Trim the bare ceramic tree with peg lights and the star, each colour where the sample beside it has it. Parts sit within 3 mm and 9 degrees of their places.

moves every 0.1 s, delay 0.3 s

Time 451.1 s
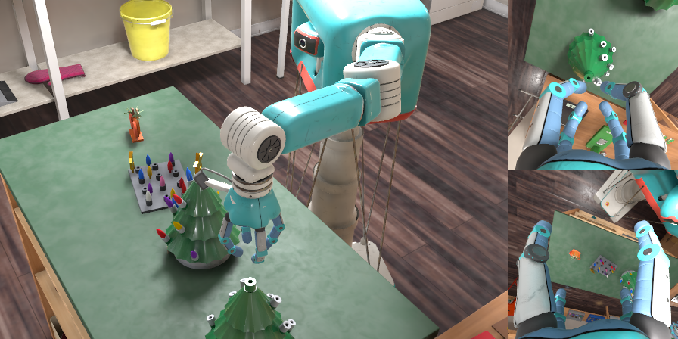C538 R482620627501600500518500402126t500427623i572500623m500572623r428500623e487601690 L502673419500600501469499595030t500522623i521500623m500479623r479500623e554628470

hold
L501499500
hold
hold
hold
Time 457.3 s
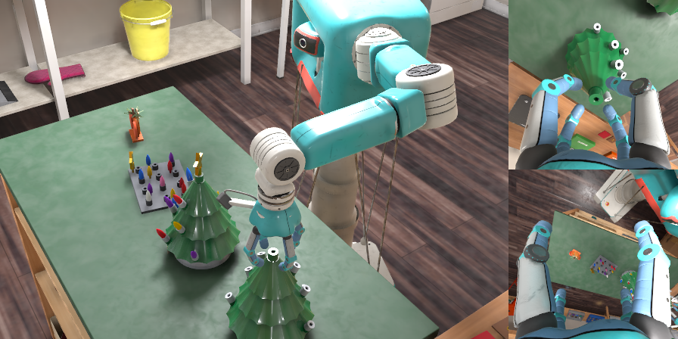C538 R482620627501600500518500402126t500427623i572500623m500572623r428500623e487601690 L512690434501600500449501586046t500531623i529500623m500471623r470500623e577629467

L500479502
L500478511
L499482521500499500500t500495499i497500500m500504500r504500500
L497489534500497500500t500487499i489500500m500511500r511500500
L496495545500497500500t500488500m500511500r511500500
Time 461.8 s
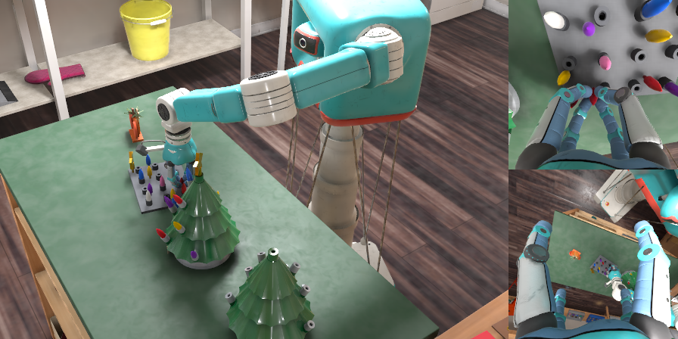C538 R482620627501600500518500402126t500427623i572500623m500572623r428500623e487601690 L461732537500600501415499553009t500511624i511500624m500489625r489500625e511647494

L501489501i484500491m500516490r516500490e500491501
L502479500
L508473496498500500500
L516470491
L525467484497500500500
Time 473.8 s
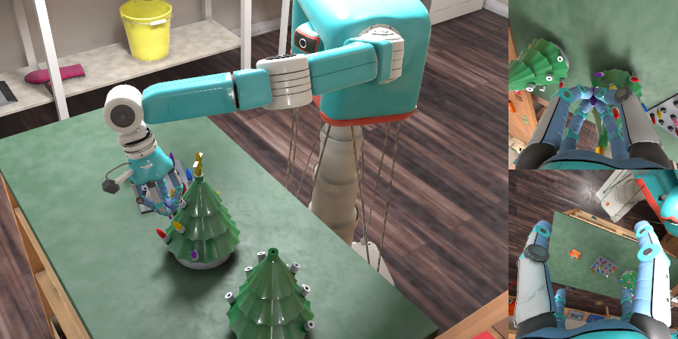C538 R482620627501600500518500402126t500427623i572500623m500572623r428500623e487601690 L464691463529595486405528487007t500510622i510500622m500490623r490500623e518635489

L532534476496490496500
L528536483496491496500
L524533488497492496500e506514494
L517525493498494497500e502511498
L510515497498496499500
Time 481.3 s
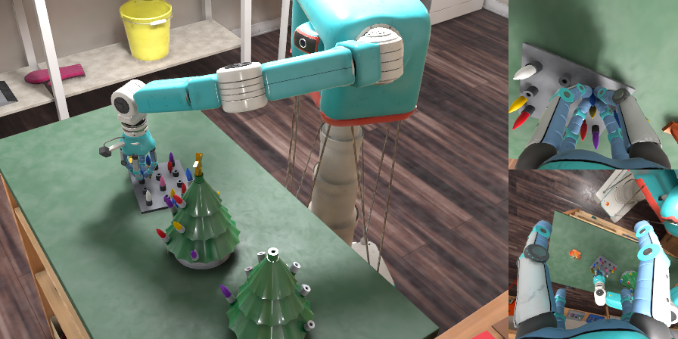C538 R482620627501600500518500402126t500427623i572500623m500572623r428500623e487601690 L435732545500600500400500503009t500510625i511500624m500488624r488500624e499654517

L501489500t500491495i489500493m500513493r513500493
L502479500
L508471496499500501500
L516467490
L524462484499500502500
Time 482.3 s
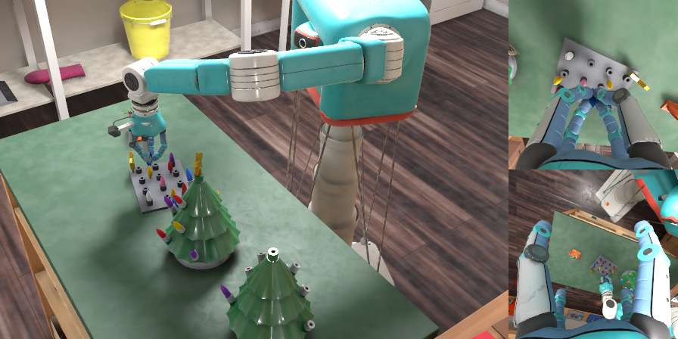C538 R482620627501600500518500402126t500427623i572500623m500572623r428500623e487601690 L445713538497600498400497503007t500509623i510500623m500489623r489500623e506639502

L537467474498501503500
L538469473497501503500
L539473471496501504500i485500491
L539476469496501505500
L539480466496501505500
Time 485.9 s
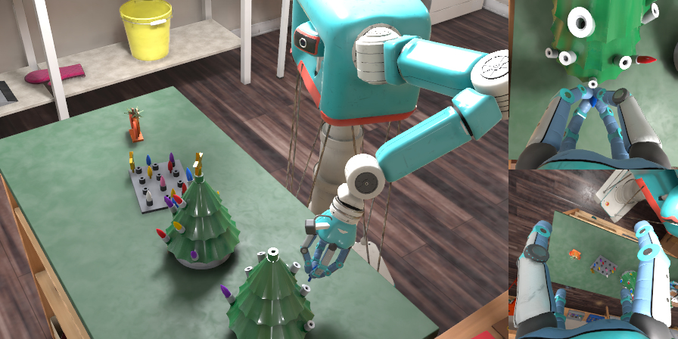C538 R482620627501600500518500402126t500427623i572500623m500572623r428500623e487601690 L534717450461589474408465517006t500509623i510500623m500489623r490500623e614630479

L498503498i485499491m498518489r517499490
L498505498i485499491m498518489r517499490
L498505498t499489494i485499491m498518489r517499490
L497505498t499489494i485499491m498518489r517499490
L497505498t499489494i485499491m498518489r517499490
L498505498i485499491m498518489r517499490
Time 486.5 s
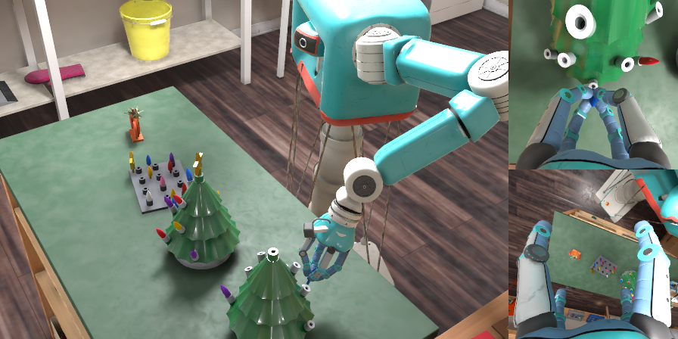C538 R482620627501600500518500402126t500427623i572500623m500572623r428500623e487600690 L533719449461589474408465517006t500509623i510500623m500489623r490500623e612630478

L498504499i485499491m498518489r517499490
L499502499i485499491m498518489r517499490
Lt500494497i492500496m499510495r509500495
Lt500501500i499500500m500501500r501500500
Lt500502500i501500500m500499500r499500500
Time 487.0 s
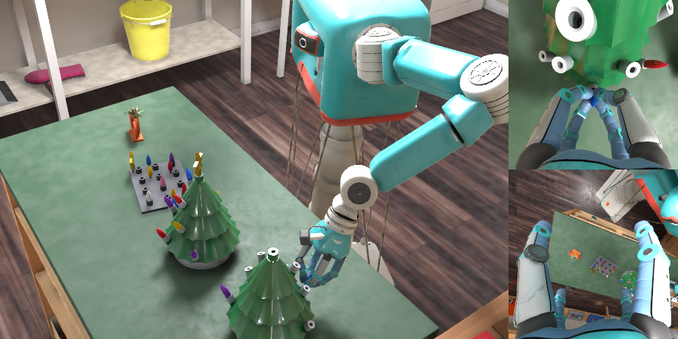C538 R482620627501600500518500402126t500427623i572500623m500572623r428500623e487601690 L531722448461589474408465517006t500509623i510500623m500489623r490500623e608630476

Lt500503500i503500500m500497500r497500500
Lt500503499i504500499m500496499r496500499
Lt500505499i506500499m500495499r495500499
Lt500504500i504500500m500496500r496500500
Lm500498500r498500500
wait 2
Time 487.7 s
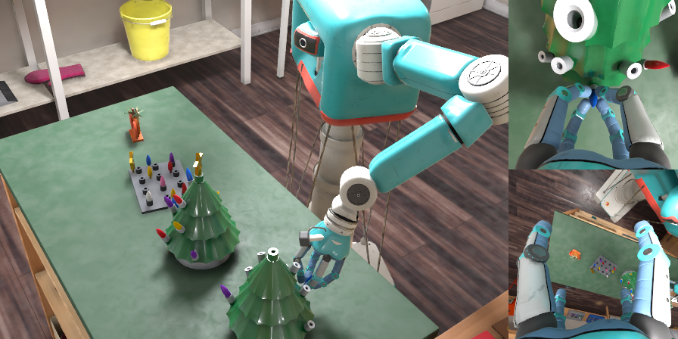C538 R482620627501600500518500402126t500427623i572500623m500572623r428500623e487601690 L531722448461589474408465517015t500514623i514500623m500485623r485500623e608630476

L502495502
L505488504
L504480506
L497473509
L487468514501499498500
L477464518502499497500
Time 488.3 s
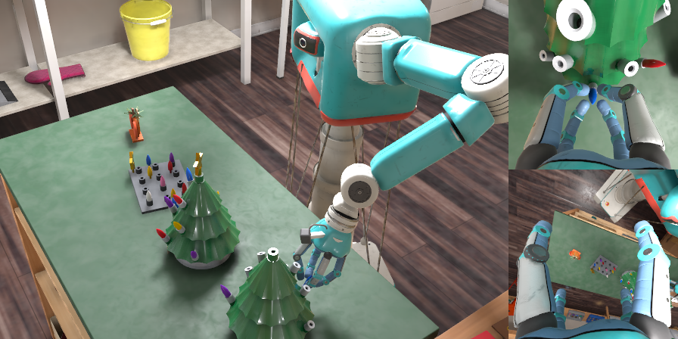C538 R482620627501600500518500402126t500427623i572500623m500572623r428500623e487601690 L532720449461589474408465517020t500516623i516500623m500483623r483500623e610630477

L471464522502500497500e487503492
L469466526503499497500
L469469530503499497500
L470473534503499496500
L470478538504499495500
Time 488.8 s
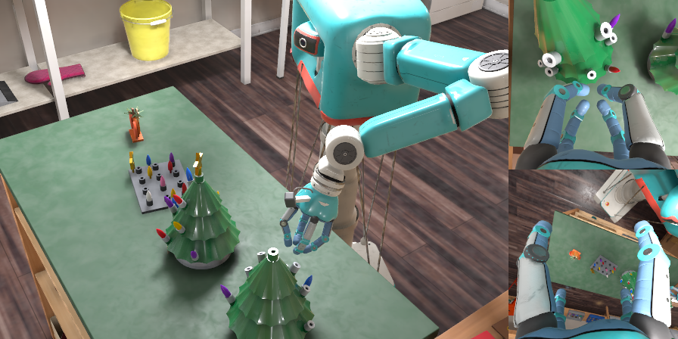C538 R482620627501600500518500402126t500427623i572500623m500572623r428500623e487601690 L524703457465590476407468516020t500516623i516500623m500483623r483500623e610629477

L471483541504499495500
L472488542504499495500
L472492544505499494500
L472496544505498494500
L471500544505498494500
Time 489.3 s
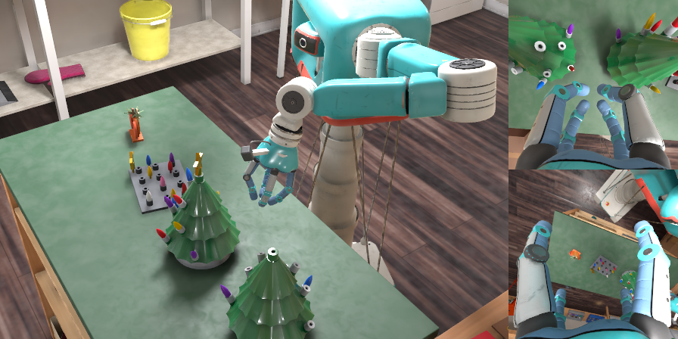C538 R482620627501600500518500402126t500427623i572500623m500572623r428500623e487601690 L507690477473594481404474512020t500516623i516500623m500483623r483500623e592627470

L470504542505499494500e443495506
L469508540505499494500e442497511
L468513538504499494500e444501514
L467518535504499495500e446506517
L466523530504499496500e450510519
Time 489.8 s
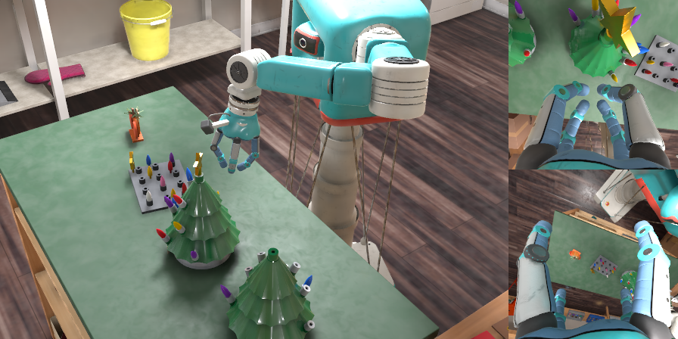C538 R482620627501600500517500402126t500427623i572500623m500572623r428500623e487601690 L492690501485598489401485507020t500516623i516500623m500483623r483500623e562625469

L466527526503499496500
L466531522503499497500
L467534517503499497500
L469535513502500498500
L474535510501500499500
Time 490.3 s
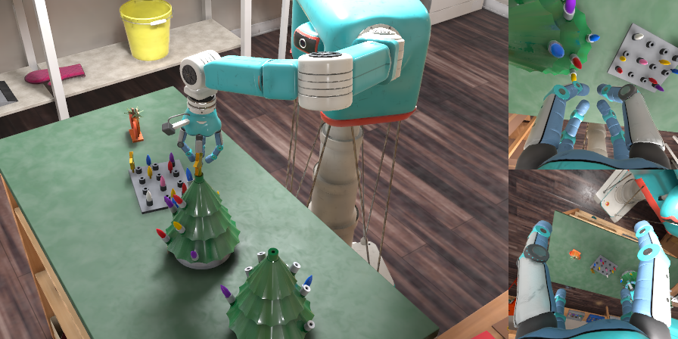C538 R482620627501600500518500402126t500427623i572500623m500572623r428500623e487601690 L473701519495600496400495504020t500516623i516500623m500483623r483500623e533629479

L481529506501500499500
L490520503
L496511501
hold
hold
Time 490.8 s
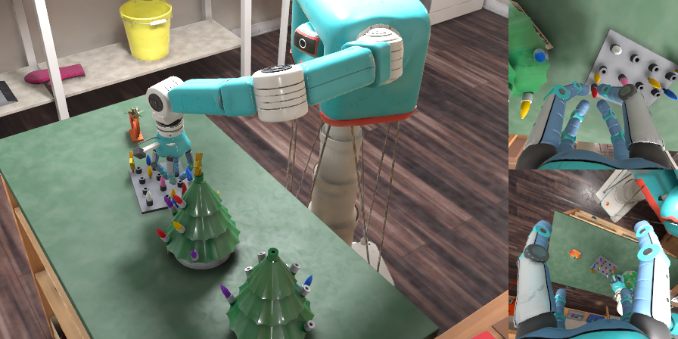C538 R482620627501600500518500402126t500427623i572500623m500572623r428500623e487601690 L458720526500600500400500503020t500516623i516500623m500483623r483500623e516642489

hold
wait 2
L502498500
hold
hold
L501498500
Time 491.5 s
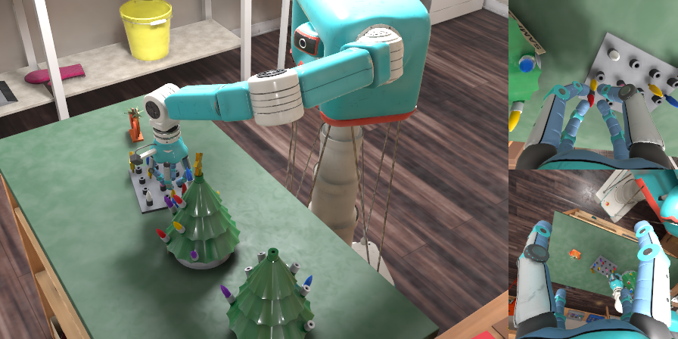C538 R482620627501600500518500402126t500427623i572500623m500572623r428500623e487601690 L457724526500600500400500503020t500516623i516500623m500483623r483500623e515644490

hold
L501499501
L501505501501499500500
L501512501
L501516501
L501517501t500495500i496500500m500504500r503500500
L501513501i495500500r504500500
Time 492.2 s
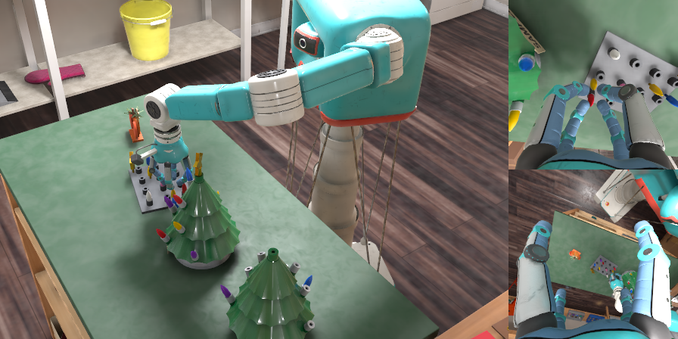C538 R482620627501600500518500402126t500427623i572500623m500572623r428500623e487601690 L457724527500600501400500503020t500516623i516500623m500483623r483500623e515644490

L500507500t500494500m500505500
Lt500494500i495500500m500505500r504500500
Lt500495500i495500500m500505500r504500500
Lt500500499i495500500m500500499r504500500
Li500500499m500500499r503500500
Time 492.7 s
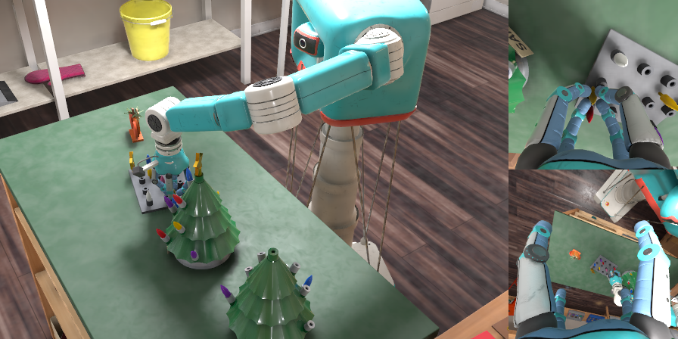C538 R482620627501600500518500402126t500427623i572500623m500572623r428500623e487601690 L457732527500600501400500502012t500512623i513500623m500487623r486500623e514649491

Lt500493497i493500496m500508496r506500497
L501498500t500488495i487500492m500515493r512500493
L501489500t500486493i482500489m500519490r516500489
L502479500t500491495i487500493m500514493r511500493
L508469498t500491495r510500494
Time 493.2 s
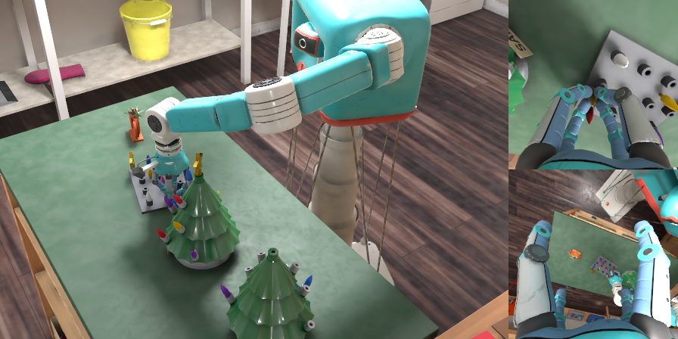C538 R482620627501600500518500402126t500427623i572500623m500572623r428500623e487601690 L457732527500600501400500503009t500510623i511500624m500487623r489500624e514649491

L517462496501499501500e517473486
L525457493502498502500e526470480
L530455491502498502500
L534456488502498502500
L536459485502498502500t500490494i486500493m500515492r512500494
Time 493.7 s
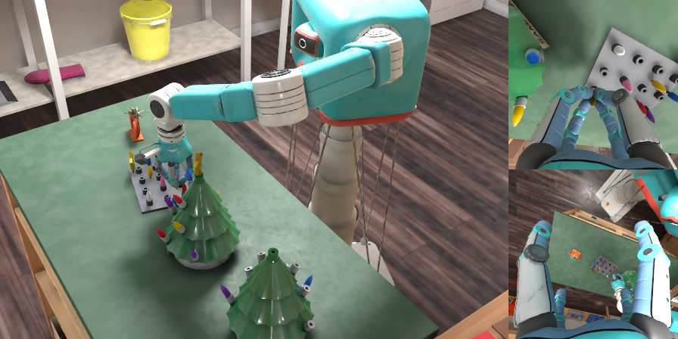C538 R482620627501600500518500402126t500427623i572500623m500572623r428500623e487601690 L460720526499600502400499502007t500509623i510500623m500488623r490500622e518641487

L537462482503497502500t500488494i485500492m500517491r513500493
L539465479503497503500t500487492i483500490m500518489r514500491
L540469475503497503500
L540474471503496503500
L539479467504496504500r514499492
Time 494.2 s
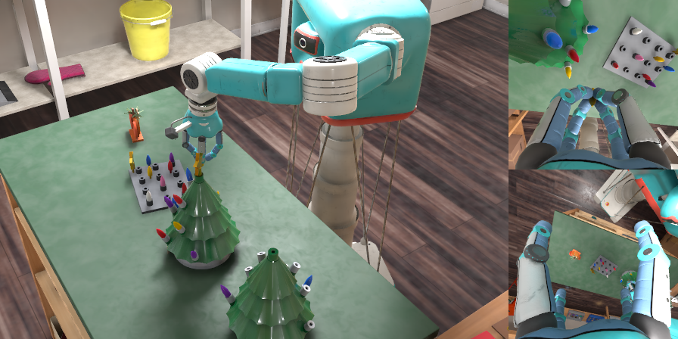C538 R482620627501600500518500402126t500427623i572500623m500572623r428500623e487601690 L478698518494600506400494497006t500508623i510500623m500488623r490500623e540628475

L539484464504496505500
L538489461504496505500
L536493458504495505500
L534497456505495504500
L533501455505496504500e549507512
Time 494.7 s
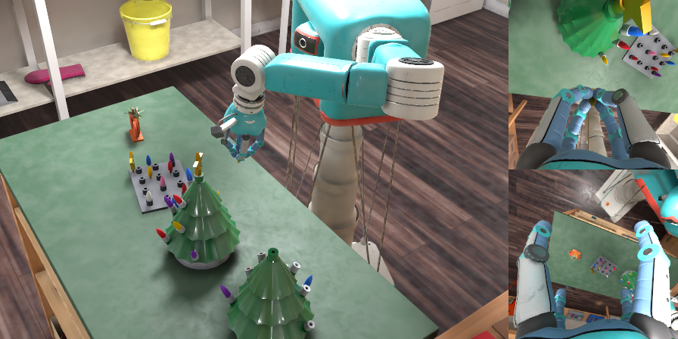C538 R482620627501600500518500402126t500427623i572500623m500572623r428500623e487601690 L499685502485598511401487490006t500508623i509500623m500489623r490500622e574626468

L531504454504496505500e541510512
L529506454504495505500i484499490r513499492
L528509453504495505500i484499490m500519489r513499492
L527512453503496504500i484499490r513499493
L524515453503497504500i484499491r513499493
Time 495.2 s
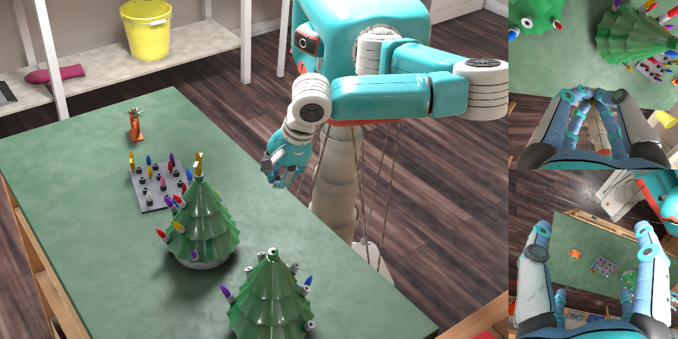C538 R482620627501600500518500402126t500427623i572500623m500572623r428500623e487601690 L517684478475595518404479480006t500508623i509500623m500489623r490500622e603629474

L522518453503497504500i484499491r513499493
L519521453502497503500i484499491r513499493e494506495
L516524454502498503500i484499491r513499493
L512527455502498503500i484499491r513499493
L508529457501498502500i484499491r513498493
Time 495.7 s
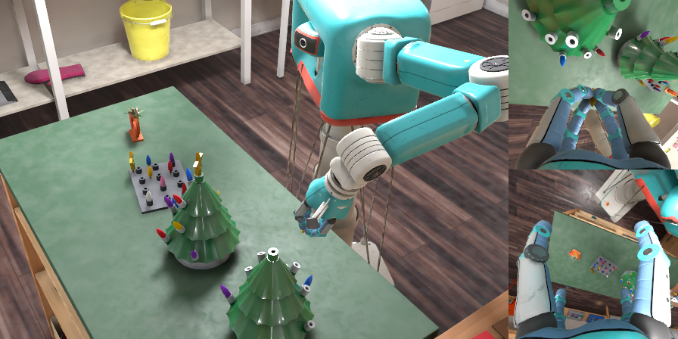C538 R482620627501600500518500402126t500427623i572500623m500572623r428500623e487601690 L530692452466591522408473471006t500508623i509500623m500489623r489500622e610631477

L504531461501498502500i484498490m499519489r513498493
L501530467t500487492i484498490m499519489r513498493
L498523478499499501500i484498490r513498493
L497516490499499501500i485498491m499519489r513498493e477504494
L499508497i485498491m499519489r513498493e492505497
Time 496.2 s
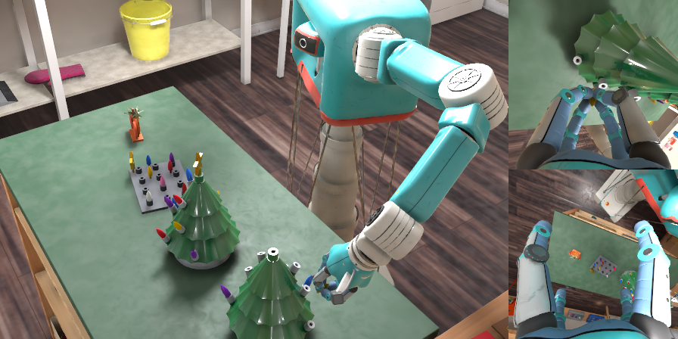C538 R482620627501600500518500402126t500427623i572500623m500572623r428500623e487601690 L536708428461589525411470466006t500508623i509500623m500489623r489500623e595632470

Li485498491m499519489r513498493
Li485498491m499519489r513498493
Li485498491m499519488r513498493
Li485498491m499519488r513498493
Li485498491m499519488r513498493
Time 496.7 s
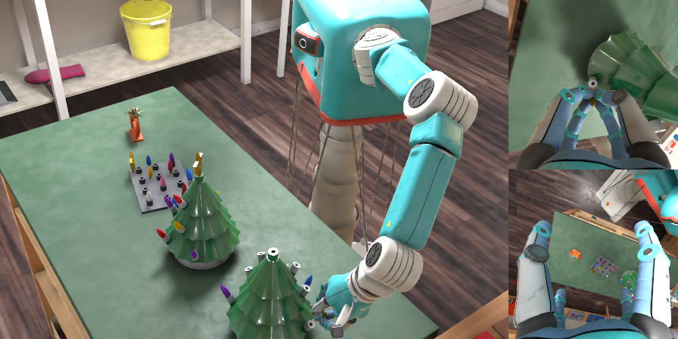C538 R482620627501600500518500402126t500427623i572500623m500572623r428500623e487601690 L535716422459588524412469465006t500508623i509500623m500489623r489500623e583633467

L500500501i485498491m499519489r513498494
L499502501i485498491m499519489r513498494
L498505502i485498491m499519488r513498493
L498506502501500499500i485498491m499519488r513498493
L498506502i485498491m499519488r513498493
L497506502500500500500i485498491m499519488r513498493
